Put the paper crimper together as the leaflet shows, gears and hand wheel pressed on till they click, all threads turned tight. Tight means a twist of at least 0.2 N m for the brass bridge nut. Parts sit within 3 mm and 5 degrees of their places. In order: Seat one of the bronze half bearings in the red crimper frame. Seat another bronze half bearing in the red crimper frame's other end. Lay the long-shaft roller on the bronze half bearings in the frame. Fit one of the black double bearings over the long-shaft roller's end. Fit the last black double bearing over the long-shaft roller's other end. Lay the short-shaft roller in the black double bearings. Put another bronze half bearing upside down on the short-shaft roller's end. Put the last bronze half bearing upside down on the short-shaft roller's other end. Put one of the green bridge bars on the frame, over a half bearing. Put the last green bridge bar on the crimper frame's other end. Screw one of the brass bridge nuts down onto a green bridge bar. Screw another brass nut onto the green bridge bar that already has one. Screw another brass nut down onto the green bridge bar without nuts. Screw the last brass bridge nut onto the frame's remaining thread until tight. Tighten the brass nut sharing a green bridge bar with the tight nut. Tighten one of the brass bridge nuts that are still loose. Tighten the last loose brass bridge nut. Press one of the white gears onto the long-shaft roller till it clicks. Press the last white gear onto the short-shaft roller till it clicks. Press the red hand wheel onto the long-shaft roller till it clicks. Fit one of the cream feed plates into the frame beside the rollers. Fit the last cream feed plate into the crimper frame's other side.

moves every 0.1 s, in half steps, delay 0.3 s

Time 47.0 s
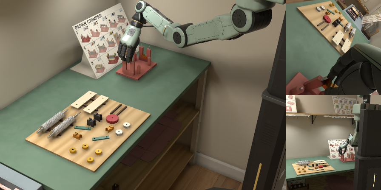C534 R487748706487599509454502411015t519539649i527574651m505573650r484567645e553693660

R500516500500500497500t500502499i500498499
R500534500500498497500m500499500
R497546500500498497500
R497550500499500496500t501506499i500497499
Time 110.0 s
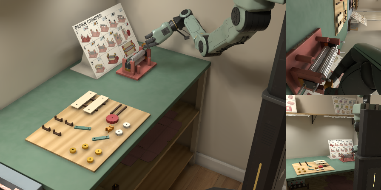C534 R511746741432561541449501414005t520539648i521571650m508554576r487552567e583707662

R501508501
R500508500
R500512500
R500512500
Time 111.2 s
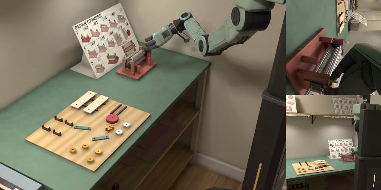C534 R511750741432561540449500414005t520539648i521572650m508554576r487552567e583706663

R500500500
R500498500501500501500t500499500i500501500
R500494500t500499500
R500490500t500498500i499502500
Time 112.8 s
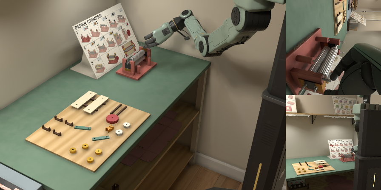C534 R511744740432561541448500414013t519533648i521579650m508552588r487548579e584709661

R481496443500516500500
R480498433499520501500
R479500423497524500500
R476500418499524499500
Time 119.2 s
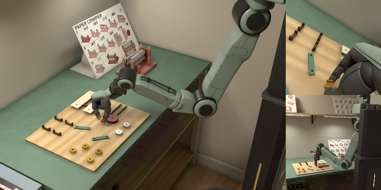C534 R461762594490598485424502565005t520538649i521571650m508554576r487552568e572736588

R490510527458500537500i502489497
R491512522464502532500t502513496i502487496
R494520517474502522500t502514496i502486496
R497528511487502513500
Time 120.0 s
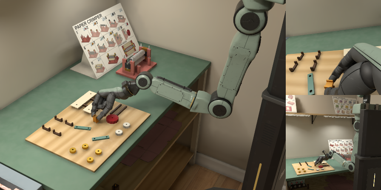C534 R456766601455570445424502565005t520539648i522571650m508554576r487552568e589740592

Rt501508498i501491497
R500500500501500499500t501504499i501496499
R499500499504500499500t500500499i501500500
R499500499507498496500i500501500
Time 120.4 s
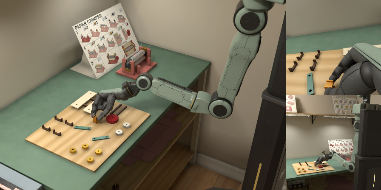C534 R456766601455570445424502565005t519539648i521571650m508554576r487552568e589740592

R497498497510498490500t500499500i500501500
R494498494522498482500
R494496491533498474500t500498500i500502499
R493496490543498467500t500494500i499507499m500500502r500499502
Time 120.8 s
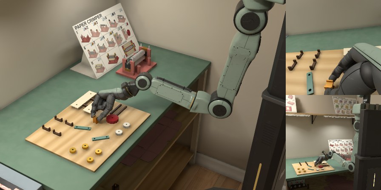C534 R456766601458575449424502565007t519537648i521573651m508554576r487552568e587740592

R489494488549498461500i498508499m500499506r500498506
R489496486552498458500t501497500i499505500m500497507r500499506
R489498486552498458500t501501500m500499508r500499507
R489498486552496458500m500501505r500499506
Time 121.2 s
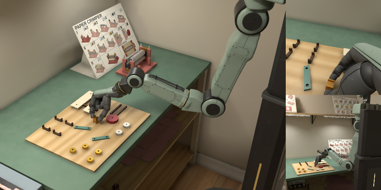C534 R455766600475592470423500564013t519533648i521577650m508554577r487551569e580738592

R489498486553496457500m500501505r500498505
R490502484552498458500
R490502484549498461500m499500503
R492504489543498464500r500500501
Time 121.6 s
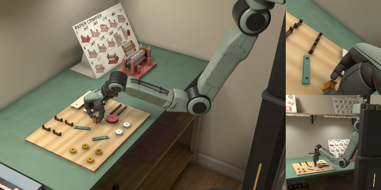C534 R454766599505600508422499563015t520533648i520580650m508552586r487549577e562733586

R493504490540498467500
R494504491534496472500t500502500i500498500m500500501
R494502491529496478500t500503500i500496500
R497502494519498485500
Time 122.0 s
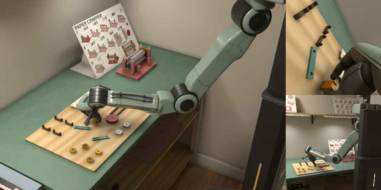C534 R453766597535583545421500562014t520533648i521580650m508552589r487548580e544722575

Rt499503500i500496500
Rt499503500i500496500
Ri500496500
Rt500503500i500496500
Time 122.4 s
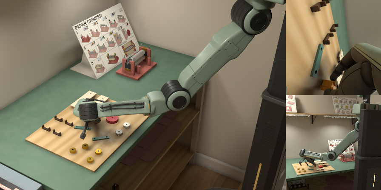C534 R453766597543570557420500560009t520536648i521577650m508552589r487548580e537716571

Rt501500500i500499500
Rt501506499i501493498m500500498r500500498
Rt501511497i502488496m500500496r500500496
Rt501514496i502487495
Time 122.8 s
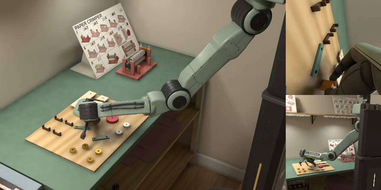C534 R453766597543571556420500560006t519538648i521574650m508552589r487548580e538716571

R500486503t501514496i502486496m500500496r500500496
R501460504499502501500m500500496r500500497
R508438523494510506500m500500496r500500497
R517432553486520514500t502514496m500500496r500501497
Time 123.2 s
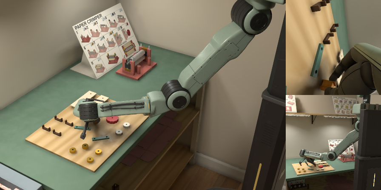C534 R453766597543571556420500560004t519539648i521572649m508553586r487548576e538716571

R524432577478526521500
R529432594476532524500i502488496m500500496r500501497
R535432602474536528500
R536436607475538532500t502513496i502489496m500500497r500501497
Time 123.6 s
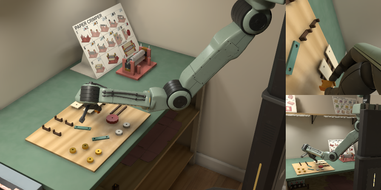C534 R456751606541581543428499570004t519539648i521572650m508553581r487549572e540719578

R538446608478540535500m500501498
R542460610480542536500m500501498r500501498
R542474610484542538500t502513496i502487496r500501499
R542488610487540541500
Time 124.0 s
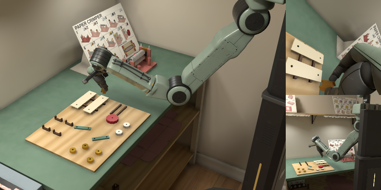C534 R462740625530594519448500585004t519539648i521572650m508553577r487550569e542722588

R542496607491540542500
R545498604494540542500t502513496i502486495
R545500604498540544500
R543502603501542544500
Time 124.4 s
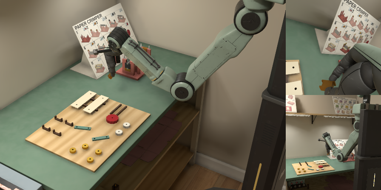C534 R470735649502600500477500597004t519540648i522572650m508554576r487551568e548725601

R542502601503542544500
R542504601508540543500
R542504598513540543500
R541506597516542543500
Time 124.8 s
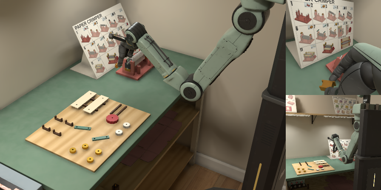C534 R479735672469595502508500600004t519540648i521572650m508554576r487551568e560730608

R537516590516538540500
R527534571515530530500
R518546547512522519500
R508548520508512509500
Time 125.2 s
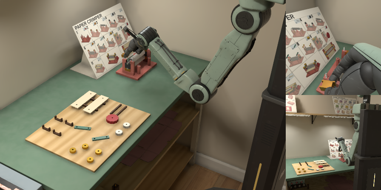C534 R487736695444579523538500592004t519540648i521572650m508554576r487551568e571734609

R501538504
hold
R499504499
hold
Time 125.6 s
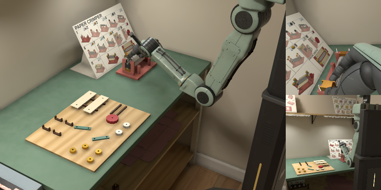C534 R490745705438570536550500586004t519540648i521572650m508554576r487551568e578736607

hold
R499502499499502501500
R500506500499504504500
R500508500497504506500
R500510500499504504500
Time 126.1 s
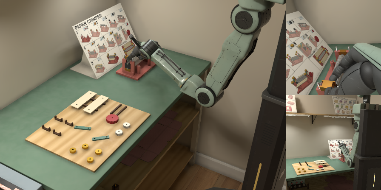C534 R490746704438570536550499586004t519540648i521572650m508554576r487551568e578736607

R500510500
R501510499
R501510499
R499510499
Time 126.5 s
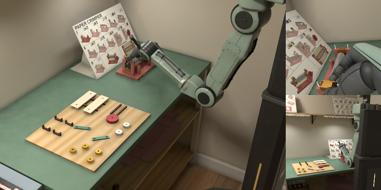C534 R490748705437568537553502585004t519540648i521572650m508554576r487551568e578736606

R499508499
R500504500
hold
hold
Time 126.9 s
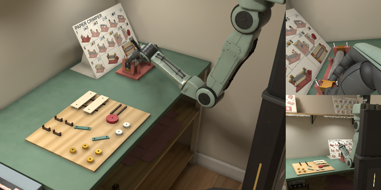C534 R490750704437568538553502585004t519540648i521572650m508554576r487551568e578737606

Rt502512497i502489497
R500500500501500501500t501505499i501495499
R500498500t500499500i500501500
R500496500499500499500
R500494500t500499500
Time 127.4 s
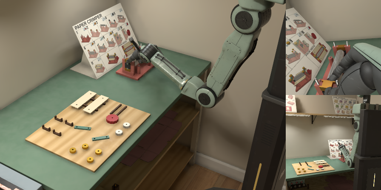C534 R490750704437568538553502585004t519540648i522572650m508554576r487551568e579737606

R500490500i499500500
R500486500t500498500i499502500
R500484500
Ri500502500m500499505r500498504
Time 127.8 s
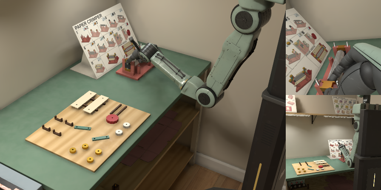C534 R490750704437568537553502585007t519538648i521574650m508554576r487551568e578736606

R500498500i500502500r500497507
Rt501499500m500499509r500497508
Rm500500507r500499507
R500496500i500501500r500500505
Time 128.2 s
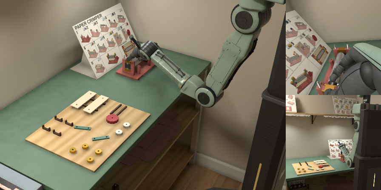C534 R490747704437568537553502585010t519536648i521576650m508553578r487550570e578736606

R500482500m500500503
R500466500m500500503r500500502
R500462500
R500470500m500500502
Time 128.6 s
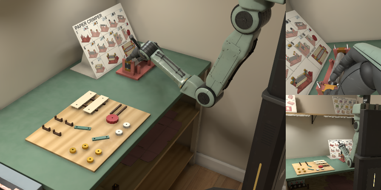C534 R490746704437568537553502585011t520535648i521578650m508553586r487548578e577736607

R500484500
R500496500
hold
hold
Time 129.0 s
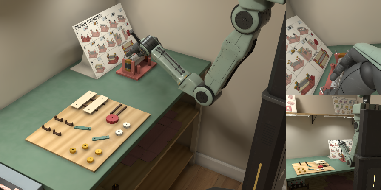C534 R490740704437568537553502585011t520535648i521578650m508552589r487548580e576736608

Rt499498501i499502501
Rt499488502i498514502
Rt499472503i498530502
Rt500462500i499539499
Rt501464497i501531497
Rt501477496i501518496
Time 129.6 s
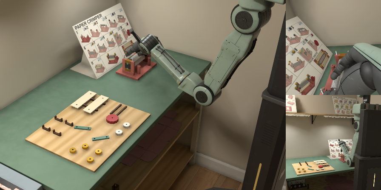C534 R490739704437568537553502585030t519523651i519592653m508552589r487548580e576735608

hold
hold
Ri500503499
R497498486499496499500t500503501i500496501
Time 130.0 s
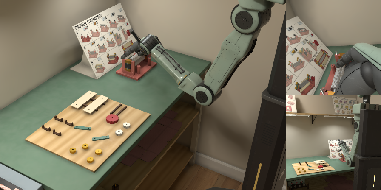C534 R490739704437568537553502585080t520488648i520622649m508552589r487548580e576735608

R492498460497492494500t500507501i500493500
R486498436496488490500t500510501i500490500
R482500418493486487500t500511500i500492499
R480500411492484486500t500510500i500492500
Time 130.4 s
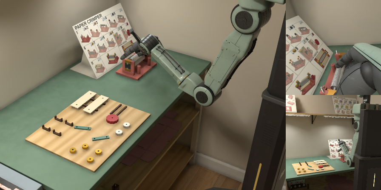C534 R489739700438570535550502586076t520490648i520618651m508552589r487548580e576736607

R479502409492482486500t500511500i500491500
R479504409492482483500t500510500i500489496
R479508409492482483500t500510495i500489489
R479510409493482484500t500511488i501490485
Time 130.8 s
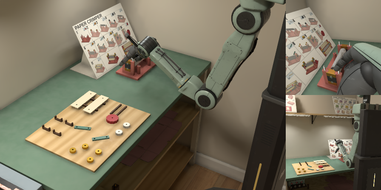C534 R485739681442577524540502591057t520504649i520606650m508552589r487548580e577737602

R479514409493482484500t501510484i502491485
R478516410495482483500t501506487i502491490
R478518410495482483500t502506491i502491496
R478520408496484484500t501508495i501491499
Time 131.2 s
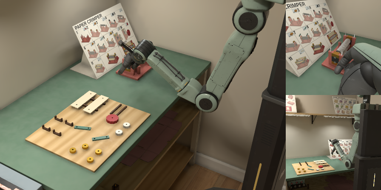C534 R481742660449585514529502596034t520518638i521591635m508552589r487548580e576737597

R478520408496482484500t501510497i501495500
R479520409496482484500t500509499i500497500
R480522411497484483500t500497501
R478522410497482483500t501499499i501495498m500500498r500501498
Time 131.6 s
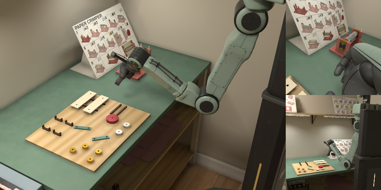C534 R476746640459591506516501599020t522527629i523580630m508552589r487548580e574737593

R476520409497482483500t500499500i500499500m500500501r500500501
R479520409497484483500t500504499i500501500r500500501
R480520411499484484500t500504500
R478520410499482484500t500502499i500498499m500500499r500500499
